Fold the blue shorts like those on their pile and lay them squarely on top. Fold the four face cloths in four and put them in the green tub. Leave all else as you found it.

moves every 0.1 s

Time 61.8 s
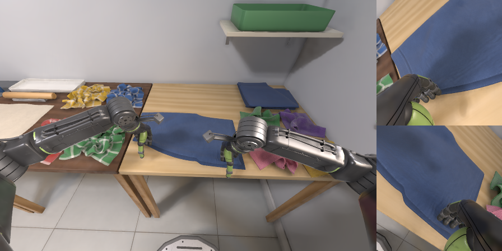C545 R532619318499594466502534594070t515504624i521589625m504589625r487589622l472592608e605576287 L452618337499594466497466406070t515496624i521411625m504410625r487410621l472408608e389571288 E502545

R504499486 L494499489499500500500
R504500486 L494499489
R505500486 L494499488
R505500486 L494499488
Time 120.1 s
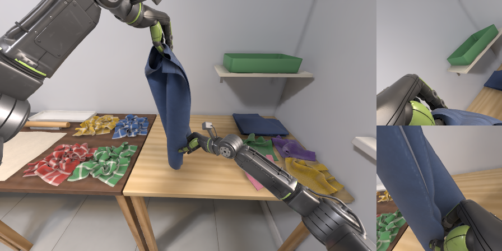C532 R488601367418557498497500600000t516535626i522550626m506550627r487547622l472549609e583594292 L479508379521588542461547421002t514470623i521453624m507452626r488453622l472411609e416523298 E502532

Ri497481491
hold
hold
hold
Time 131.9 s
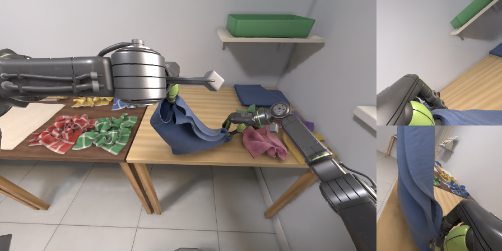C542 R538615364458591497415462536000t516535626i521551626m506549627r487547622l472549609e595589287 L486551340501590544498544410002t513470623i521453624m507452626r488453622l472411609e409525299 E502542

R500505494506492500500 L505510490498500500500e506502504
R501505494506492501500 L505510490
R501504494506492501500 L505510491
R500505494506492501500 L505511491499500500500
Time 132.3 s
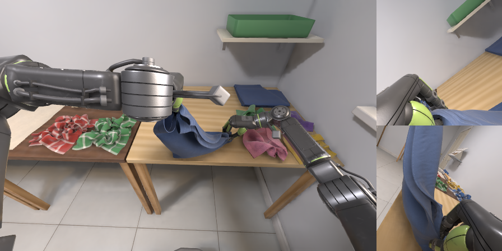C542 R538618362457590500412458521000t516535626i521551626m506549627r487547622l472549609e595591287 L488556337501591542498542409002t513470623i521453624m507452626r488453622l472411609e411527301 E502542

R499505494506492501500 L505510490
R500505494505492501500 L504510490499500500500
R500503495504493501500 L503509492
R500501496503495501500 L503506494
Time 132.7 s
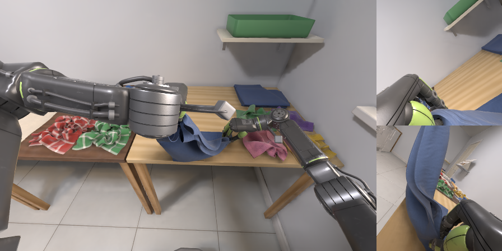C542 R538620360455589502411455508000t516535626i521551626m506549627r487547622l472549609e593592287 L491561333501591541498541409002t513470623i521453624m507452626r488453622l472411609e414528303 E502542

R500500498 L501502497
R499500499501499500500
R499499499
hold
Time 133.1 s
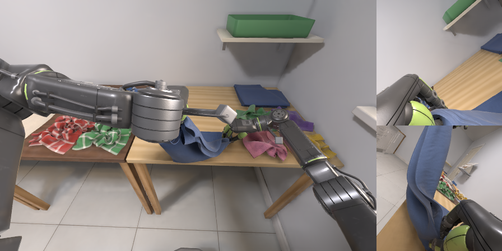C542 R538621359454589503411454505000t516535626i521551626m506549627r487547622l472549609e593592287 L491562333501591541498541409002t513470623i521453624m507452626r488453622l472411609e415529304 E502542

hold
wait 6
Rt502529487i498485493m498492495r500503500l499503500
R499498499500500499500t500511495i499500499m498505498r500510501l497511501
Rt499491499i499515500m498516499r499520500l499521501
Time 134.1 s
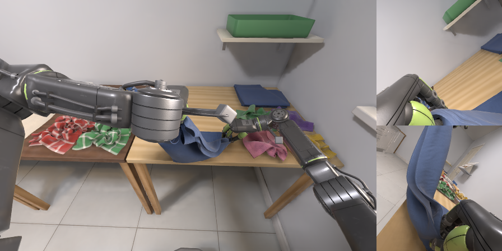C542 R538621359455589503411455505001t516537624i522553626m504552625r487553622l471555610e593592287 L491562333501591541498541409002t513470623i521453624m507452626r488453622l472411609e415529304 E502542

R500498499500500499500t499485500i499519501m500518500r500521500l501522500 L499499498
Rt499482500i499518499m500515499l502514499
R500499499500500499500t499490500i500511499m500510500r501508499l502507499
Rt500497500i500504499
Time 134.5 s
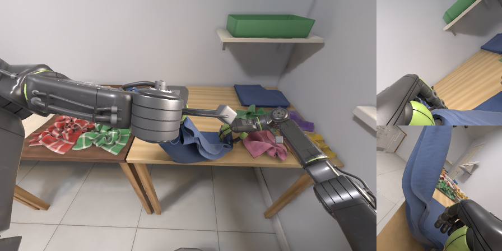C542 R539621359456590502410456505036t515521624i521572625m504571625r487571622l472573609e593592287 L491562333501591541498541409002t513470623i521453624m507452626r488453622l472411609e415529304 E502542

R499498499500500499500i500501500r500502500
Rt500501500i500499500
R500498499500500499500
hold
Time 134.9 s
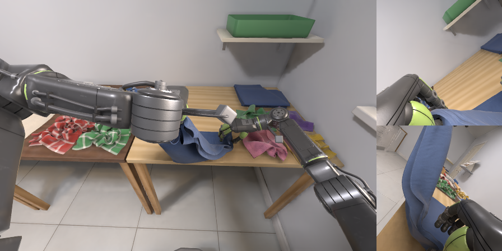C542 R539621359457590502410457505036t515522624i521572625m504572625r487573622l473574609e593591287 L491562333501591541498541409002t513470623i521453624m507452626r488453622l472411609e415529304 E502542

hold
hold
hold
R505497499500500498500
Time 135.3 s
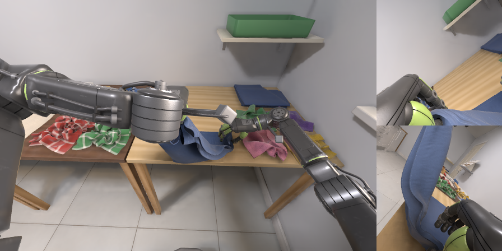C542 R539621359457590502410457505036t515522624i521572625m504572625r487573622l473574609e593591287 L491562333501591541498541409002t513470623i521453624m507452626r488453622l472411609e415529304 E502542

R512494498500500495500
R519491497500501494500
R522489497499502493500
R522487497499503493500
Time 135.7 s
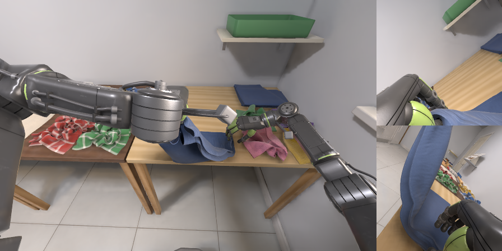C542 R548617359466594502406466507035t515522624i521572625m504572625r487573622l473574609e597588287 L491562333501591541498541409002t513470623i521453624m507452626r488453622l472411609e415529304 E502542

R518487496500504494500e515489495
R514487494500506495500
R512485493499508496500
R512484492499511496500
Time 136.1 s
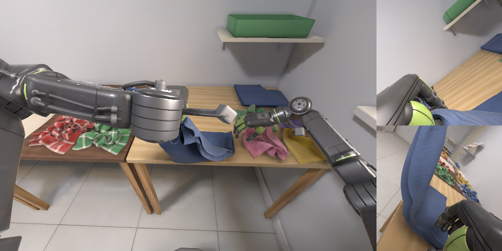C542 R555611357474596505405473517035t515522624i521572625m504572625r487573622l473574609e604584283 L491562333501591541498541409002t513470623i521453624m507452626r488453622l472411609e415529304 E502542

R511484491499513496500
R509484489499515497500
R507484488499516498500
R505485488499515499500
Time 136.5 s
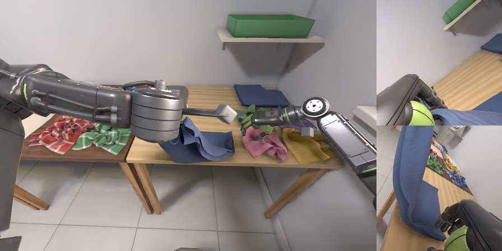C542 R559605353480598509411478539035t515522624i521572625m504572625r487573622l473574609e613582274 L491562333501591541498541409002t513470623i521453624m507452626r488453622l472411609e415529304 E502542

R503485488500514499500
R501487488500514499500
R499488487500514500500
R498488486500513501500
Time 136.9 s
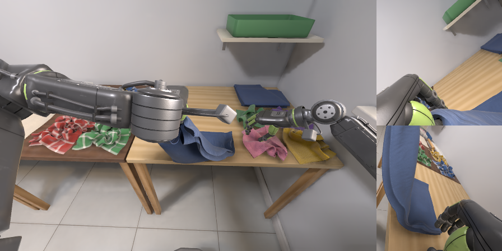C542 R560600348483598513421479558035t515522624i521572625m504572625r487573622l473574609e619578266 L491562333501591541498541409002t513470623i521453624m507452626r488453622l472411609e415529304 E502542

R498488486500513501500
R498490485500513500500
R498490484500512500500
R498490483501512501500
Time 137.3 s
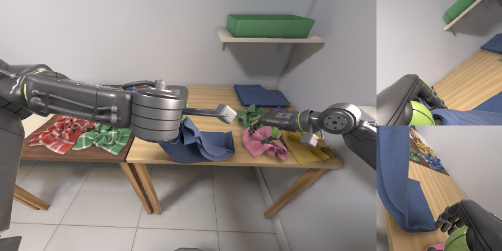C542 R560596342485598516434478572035t515522624i521572625m504572625r487573622l473574609e624574259 L491562333501591541498541409002t513470623i521453624m507452626r488453622l472411609e415529304 E502542

R498491482501513501500
R498491481501513501500
R497492482502512502500
R497493485502510502500
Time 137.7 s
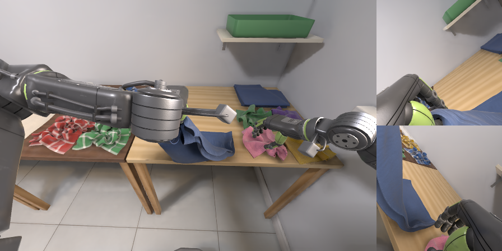C542 R560593335487597521449475582035t515522624i521572625m504572625r487573622l473574609e628569251 L491562333501591541498541409002t513470623i521453624m507452626r488453622l472411609e415529304 E502542

R498495488501507501500
R499497493501504500500
hold
hold
hold
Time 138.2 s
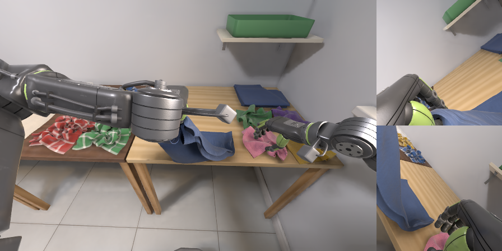C542 R560592333488596523454474585035t515522624i521572625m504572625r487573622l473574609e630566248 L491562333501591541498541409002t513470623i521453624m507452626r488453622l472411609e415529304 E502542

hold
L501500502499499500500
L502502506498500500500
L504505511496500500500
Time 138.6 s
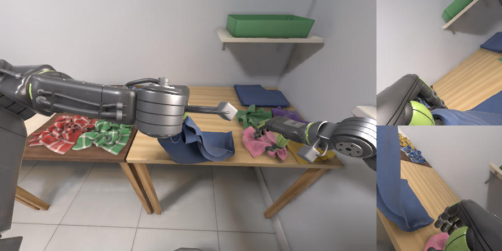C542 R560592333488596523453474585035t515522624i521572625m504572625r487573622l473574609e629566248 L492563335501592539498539408002t513470623i521453624m507452626r488453622l472411609e415529304 E502542

L505506514496500500500
L506507514495500500500
L505508513495500500500e505502502
L505508513496500500500
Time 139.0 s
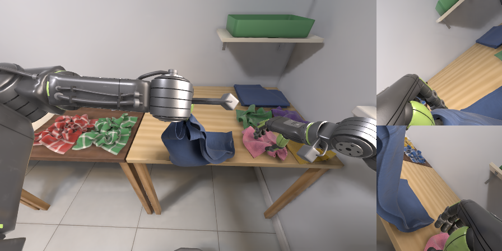C542 R560592333488596523453474585035t515522624i521572625m504572625r487573622l473574609e629566248 L495567341500595532498532405002t513470623i521453624m507452626r488453622l472411609e417531305 E502542

L504508514496500500500
L504508514495500500500
L504509513495500500500
L503510512496500500500
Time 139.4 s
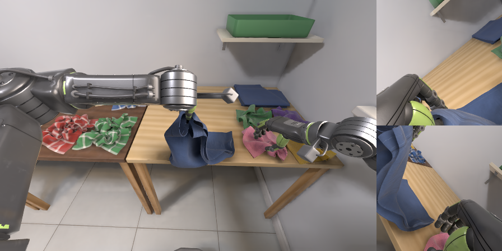C542 R560592333488596523453474585035t515522624i521572625m504572625r487573622l473574609e629566248 L497571347500597525498525403002t513470623i521453624m507452626r488453622l472411609e419534307 E502542

L503510512496500500500
L503510512495500500500
L503511512495500500500
L502512511495500500500
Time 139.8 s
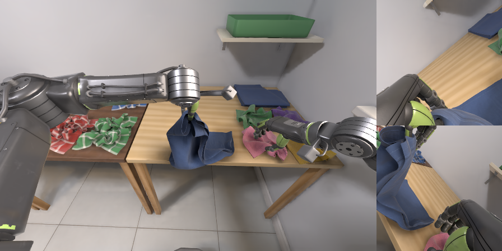C542 R560592333488596523453474585035t515522624i521572625m504572625r487573622l473574609e629566248 L498577353500599517498517401002t514470623i521453624m507452626r488453622l472411609e421537308 E502542

L502512511495500500500
L502512511496500500500
L502513511496500500500
L502513511495500500500
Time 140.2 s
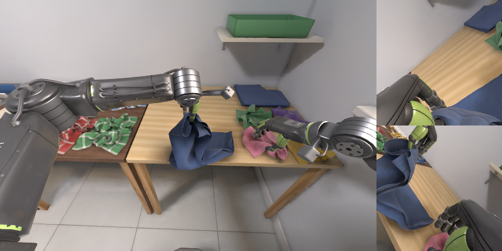C542 R560592333488596523453474585035t515522624i521572625m504572625r487573622l473574609e629566248 L499583358500600510498510401002t514470623i521453624m507452626r488453622l472411609e424541310 E502542

L502512511495500500500e507504502
Re500496501 L502512511495500499500
L501512511495500500500
L500513510495500500500
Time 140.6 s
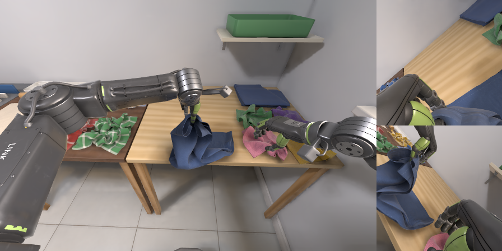C542 R560592333488596523453474585035t515522624i521572625m504572625r487573622l473574609e630565248 L500589363500600501498501400002t514470623i521453624m507452626r488453622l472411609e427543311 E502542

L501513510495500500500
L501513511495500500500
L500513511495499500500
L500513510495499500500
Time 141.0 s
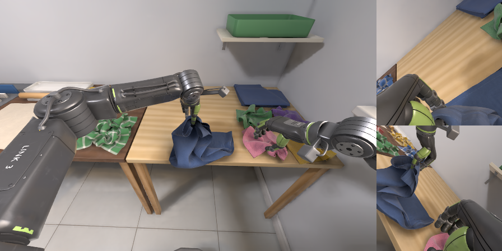C542 R560592333488596523453474585035t515522624i521572625m504572625r487573622l473574609e630565247 L501595368500600493498493400002t514470623i521453624m507452626r488453622l472411609e431547312 E502542

L501513510495500500500
L501513510495500500500
L500513510495500500500
L500513510495500500500
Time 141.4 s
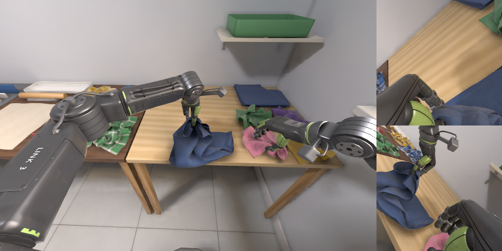C542 R560592333488596523453474585035t515522624i521572625m504572625r487573622l473574609e630565247 L501602372499599485498485401002t514470623i521453624m507452626r488453622l472411609e436551312 E502542

L500513509495500500500
L500511507496500500500
L499507505497500500500
L499503502
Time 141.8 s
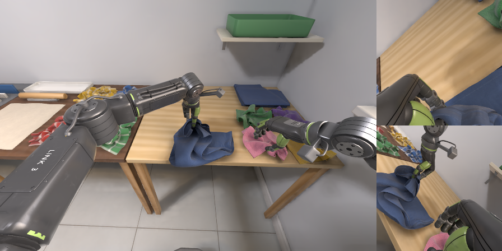C542 R560592333488597523453474585035t515522624i521572625m504572625r487573622l473574609e630565247 L501606375499598479498479402002t514470623i521453624m507452626r488453622l472411609e441554313 E502542

hold
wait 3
E498499
E482491
E453476
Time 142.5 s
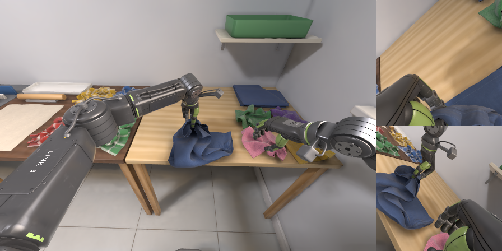C541 R558592334487596523452474584035t515522624i521572625m504572625r487573622l473574609e629565250 L499607375500598479500479402002t514470623i521453624m507452626r488453622l472411609e440554311 E501542

E419459
E394447
E384442
E393447
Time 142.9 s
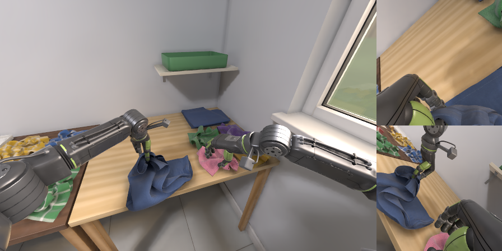C530 R513596346479596516423474559035t515522624i521572625m504572625r487573622l473574609e611570296 L442611362508598481537479410002t514470623i521453624m507452626r488453622l472411609e412559280 E478530

E419460
hold
hold
hold
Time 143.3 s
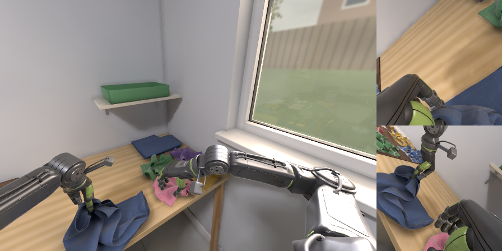C522 R479600344476596510410474536035t515522624i521572625m504572625r487573622l473574609e587573323 L407615340513598484561479423002t514470623i521453624m507452626r488453622l472411609e400562254 E462522

hold
hold
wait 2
E505502
E526511
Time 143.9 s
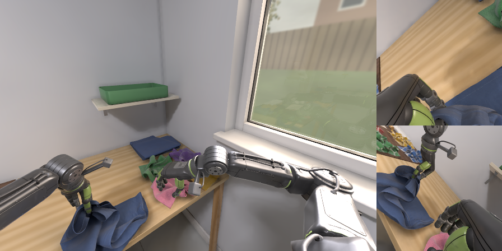C522 R480600345476596510411474536035t515522624i521572625m504572625r487573622l473574609e588573322 L408615341513598483560479423002t514470623i521453624m507452626r488453622l472411609e400562254 E463522

E558524
E590538
E610546
E612547
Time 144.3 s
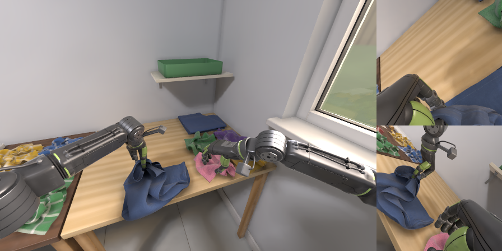C531 R525596344481596518430474566035t515522624i521572625m504572625r487573622l473574609e618569284 L457611367506598480528479406002t514470623i521453624m507452626r488453622l472411609e418558289 E484531

E594539
E560525
hold
hold
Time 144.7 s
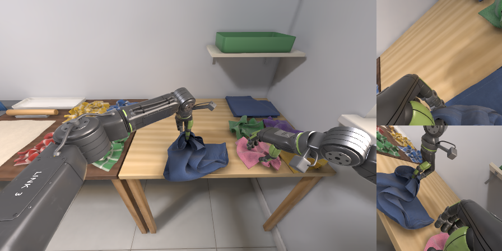C537 R555593334487596523450474582035t515522624i521572625m504572625r487573622l473574609e629567252 L495608374500598479502479402002t514470623i521453624m507452626r488453622l472411609e437555309 E500538

hold
hold
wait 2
R497498501498501501500t500495500i500505500m500505500r500505500l500505500 L499495497501500499500
R496497504496502503500t500483500i500517500m500515500r500513500l500516499 L498490495
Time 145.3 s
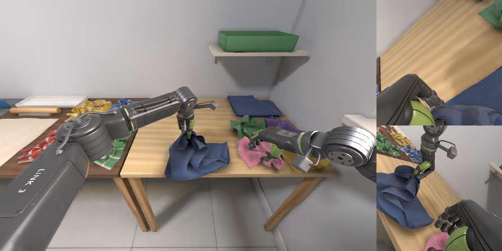C538 R556593334486597522451475583037t515521624i521573625m504573625r487573622l473575610e628567252 L496608374501598480501480402002t514470623i521453624m507452626r488453622l472411609e437555310 E500538

R494496506494503505500m500516500r500513500 L497485493502500499500e490491500
R494495508493504506500r500512500 L497482491503500499500
R494494509493505507500l500503500 L497481490504500498500
R493494508493505507500t500498500 L497481489504500497500
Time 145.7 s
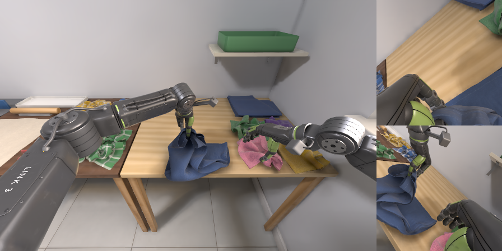C538 R553592337479597513458479588068t515505624i521588625m504589625r487588622l473590609e626571258 L495601371502599485501485401002t514470623i521453624m507452626r488453622l472411609e432552309 E500538

R493494507493504507500i500501500l500501500 L496481490503499498500
R494494507493504507500 L496480490503499498500
R494494507493504507500 L497480489504500497500
R494494507494504507500 L496480489504500497500e485491496
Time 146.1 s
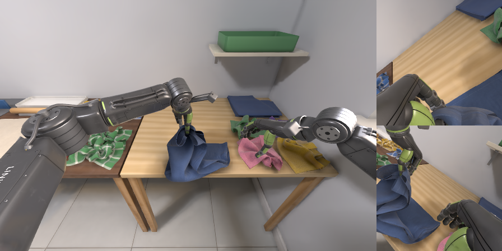C538 R550590341469595503466486593070t515504624i521589625m504589625r487589622l472591608e623574264 L494593367506599491501491400002t514470623i521453624m507452626r488453622l472411609e425549308 E500538

R493494506495504507500 L496481489503500497500e487490496
R494493505495504507500 L496481489503500497500
R494493504495504508500 L496481489504499496500
R494493503495504508500 L496480489504499496500
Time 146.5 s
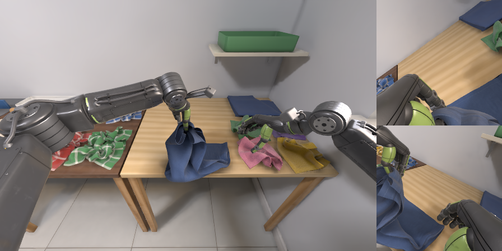C538 R548587343459591498473490596070t515504624i521589625m504589625r487589622l472591608e621575267 L494585363511599497502497400002t514470623i521453624m507452626r488453622l472411609e420545306 E500538

R494494503496504508500 L496481488504500497500
R494494502496504508500 L496481488504500496500
R494493502496504508500 L496481488504499496500
R494493502497504508500 L496481488504499496500
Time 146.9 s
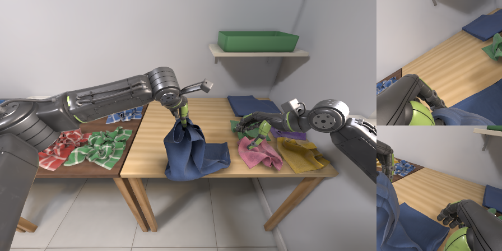C538 R545585344448585494480494598070t515504624i521589625m504589625r487589622l472591608e620577269 L492577358516599504502503400002t514470623i521453624m507452626r488453622l472411609e414543303 E500538

R494492501497504509500 L496481488504499495500
R494492501497504509500 L495482488504499495500
R493492501497503508500 L495481488504499495500e488495494
R493492501497503508500 L495481487504499495500e488492493
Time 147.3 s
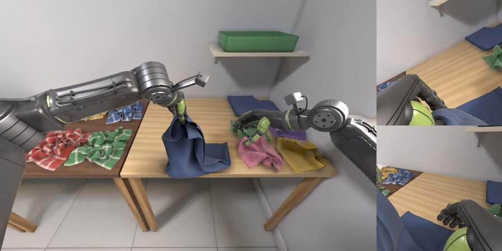C538 R542582345437577493486497599070t515504624i521589625m504589625r487589622l473591608e619578269 L491570354523597510504510401002t514470623i521453624m507452626r488453622l472411609e409541301 E500538

R494492501498504508500 L495481487505499494500
R494492500498504508500 L495482487505499494500
R493491499499504509500 L494481487504498494500
R493491499499504509500 L494482487504498494500
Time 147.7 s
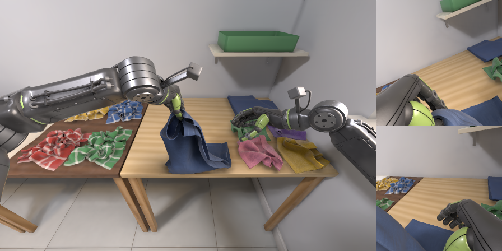C538 R539578346427568495492499600070t515504624i521589625m504589625r487589622l473591608e619579269 L490562349531593518508516402002t514470623i521453624m507452626r488453622l472411609e404539298 E500538

R494491500499504508500 L495482487505498493500
R494491500499503508500 L495483487504499493500
R495492499499503507500 L495485489503499495500
R496494498500502505500 L496489491503499496500
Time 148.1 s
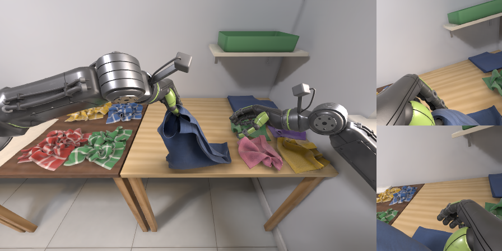C538 R537574346419559498498500600070t515504624i521589625m504589625r487589622l473591608e619580268 L488555344539589525512522403002t514470623i521453624m507452626r488453622l472411609e400539295 E500538

L498494495
R499498499 L499497498
hold
hold
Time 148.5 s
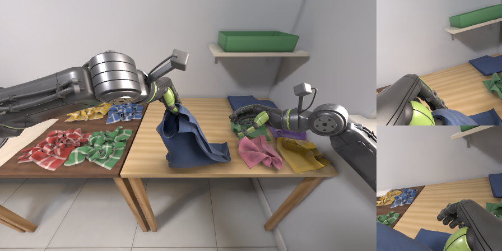C538 R536574346418558499498500600070t515504624i521589625m504589625r487589622l473591608e619581268 L488553343540588526512523404002t514470623i521453624m507452626r488453622l472411609e399539294 E500538

hold
hold
hold
hold
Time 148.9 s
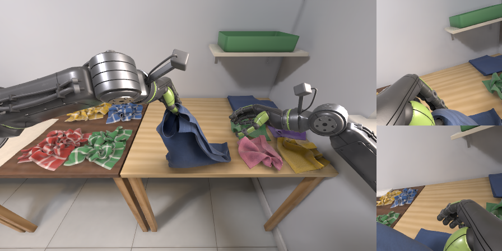C538 R536574346418558499498500600070t515504624i521589625m504589625r487589622l473591608e619581268 L488553343540588526512523404002t514470623i521453624m507452626r488453622l472411609e399539294 E500538

hold
hold
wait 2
L499499500500498500500
L499499503500496500500
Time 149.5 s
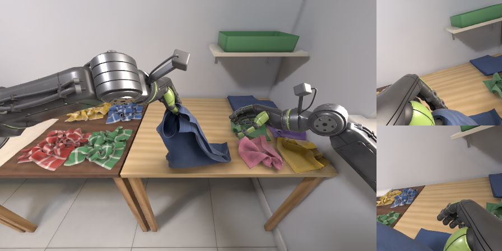C538 R536574346418558499498500600070t515504624i521589625m504589625r487589622l473591608e619581268 L488553343540588527514523404002t514470623i521453624m507452626r488453622l472411609e399539295 E500538

L500499506500494500500
L500499507500492500500
L499499508501492500500
L499499508501492500500
